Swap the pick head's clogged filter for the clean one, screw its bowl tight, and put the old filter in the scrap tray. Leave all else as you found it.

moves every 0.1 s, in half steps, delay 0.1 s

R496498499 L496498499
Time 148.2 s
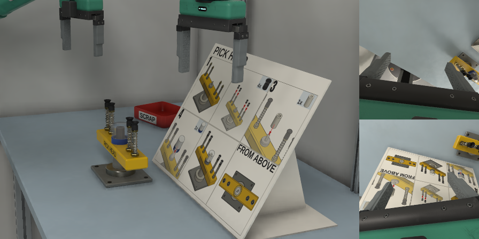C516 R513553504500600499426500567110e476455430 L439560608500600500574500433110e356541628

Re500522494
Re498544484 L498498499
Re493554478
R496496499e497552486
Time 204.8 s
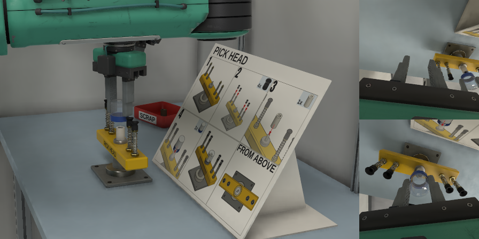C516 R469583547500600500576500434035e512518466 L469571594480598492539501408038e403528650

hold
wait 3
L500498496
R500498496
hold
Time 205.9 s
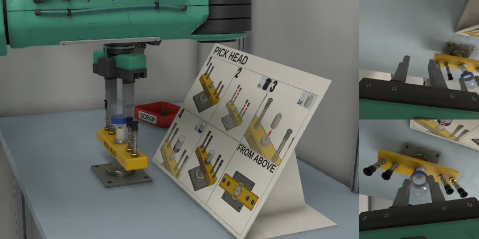C516 R469584547500600500576500434035e512518465 L469571594480598492539501408038e404528649

R499530497
R501528498
R499524497 L499498497
R499518497
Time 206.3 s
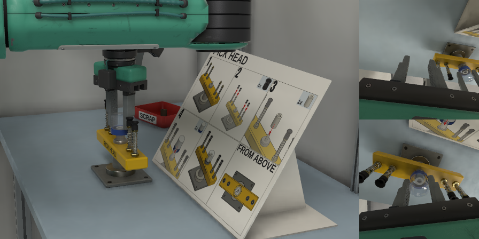C516 R469591547499600500576500435035e512522466 L469571594480598492539501408038e404529649

R499512497
R499510497
R498508499
R498506499
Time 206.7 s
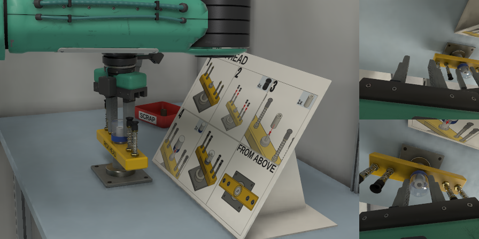C516 R469594547499600500576500434035e512524466 L469571594480598492539501408038e404529649

hold
hold
hold
R499502497501528498500
R499502497501558498500e500502500
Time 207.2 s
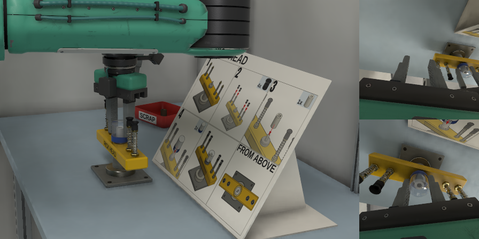C516 R469594547500600500571500429035e512524466 L469571594480598492539501408038e404529649

R499502497501586498500
R499502497501602498500
R499502497501612498500
R498502499501614498500e501510498
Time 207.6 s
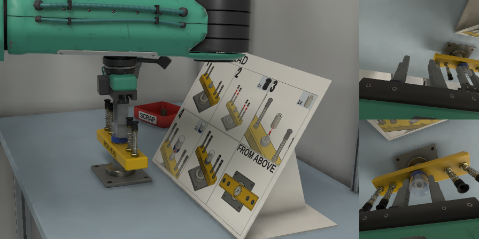C516 R469594547500600500508500400035e512526465 L469571594480598492539501408038e404528649

R498502499501614498500
R498502499501614498500
R498502499501614498500e501510498
R498502499501614498500
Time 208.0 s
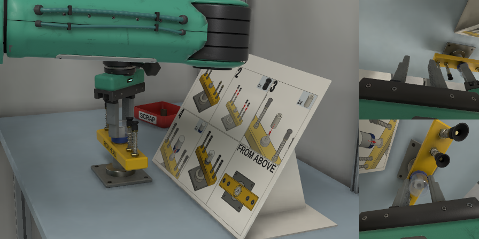C516 R469594547499600500432499427035e512528465 L469571594480598492539501408038e404529649

R498502499501614498500
R498502499501614498500
R498502499501614498500
R498502499501614498500
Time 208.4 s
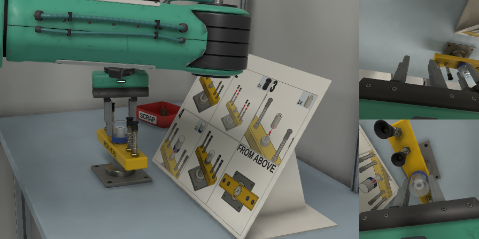C516 R469594546499600500401499512035e512532465 L469571594480598492539501408038e404529649

R500502500501614498500e498514499
R500502500501612498500
R500502500501612498500
R500500500501614498500
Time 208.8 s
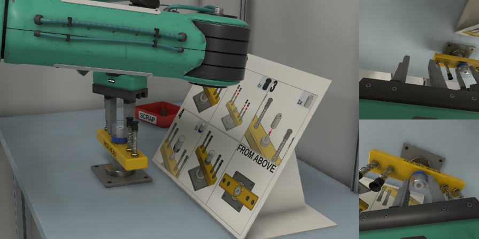C516 R469594547499600500441500581035e511535464 L469571594480598492539501408038e404529649

R500500500501616498500e499514497
R501498498501614498500
R501496498501614498500
R501496498501612498500
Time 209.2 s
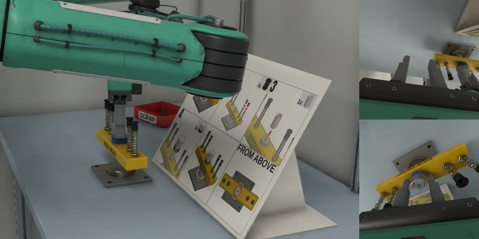C516 R469594547499600500510500599035e511539464 L469571594480598492539501408038e404529649

R501494498501602498500
R501494498501586498500e497510501
R501494498501562498500
R501492498501538498500
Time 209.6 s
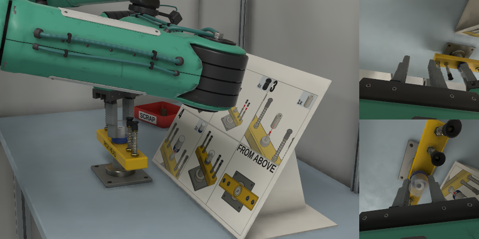C516 R469594547499600500567500574035e510543464 L469571594480598492539501408038e404529650

R501492498501518498500
R501492498501506498500
hold
hold
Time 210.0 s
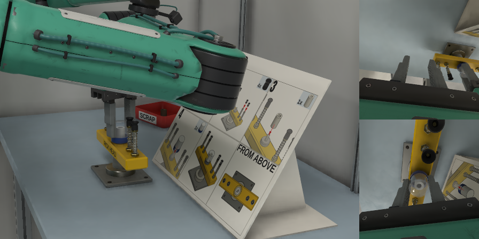C516 R469594547500600500573500568035e510543464 L469571594480598492539501408038e404529649

R501496498501500498514
R501498498501494498512
R499500497500470500500
R499500497500444500500
R499498497498416499500
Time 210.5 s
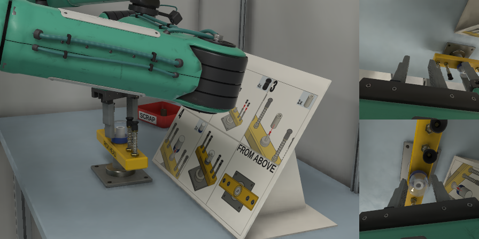C516 R469594547500600500563500578047e510542464 L469571594480598492539501408038e404529649

R497498497498398499500e505474504
R497498497500390500500
R499498497500388500500
R499498497500388500500
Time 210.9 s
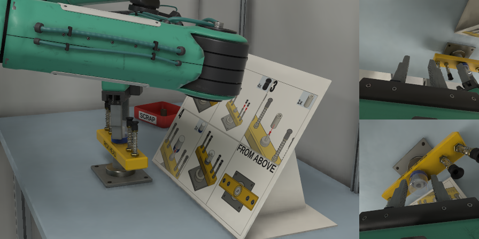C516 R469594547500600500493500600047e511537464 L469571594480598492539501408038e404529649

R499498497500388500500e504476500
R499498497500388500500
R499498497498388499500
R499498497498388499500
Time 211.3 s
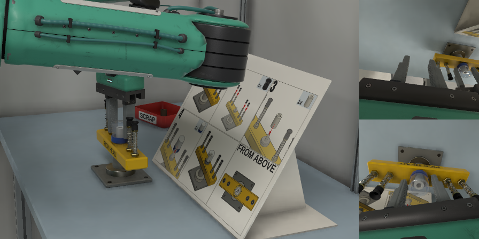C516 R469594547500600500422500562047e511533465 L469571594480598492539501408038e404529649

R499500497500388500500e502482501
R499500497500388500500
R499498497500386500500
R499498497498386499500
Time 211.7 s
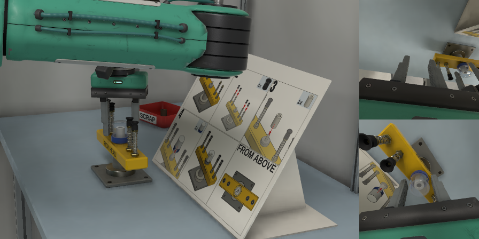C516 R469594547500600500404500473047e512530465 L469571594480598492539501408038e404529649

R499498497498390499500
R498498499500388500500e502484501
R498498499500386500500
R499496497500388500500
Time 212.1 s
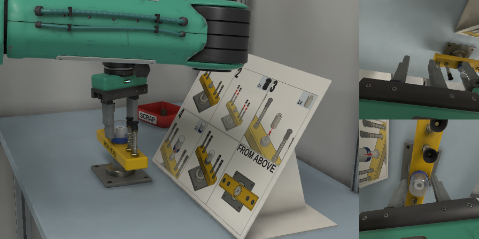C516 R469594547500600500445500416047e512527466 L469571594480598492539501408038e404529649

R497498497500388500500
R499498497500386500500e499490504
R499498497500388500500
R499498497500400500500
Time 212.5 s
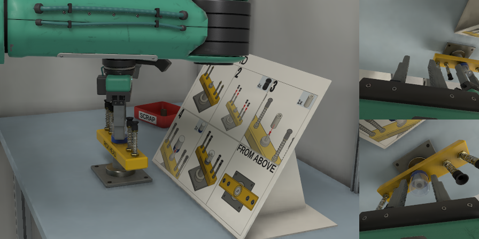C516 R469594547500600500525500403047e512525466 L469571594480598492539501408038e404528649

R499500497500416500500
R499498497500438500500e499492504
R499498497500462500460
R499498497501482498460
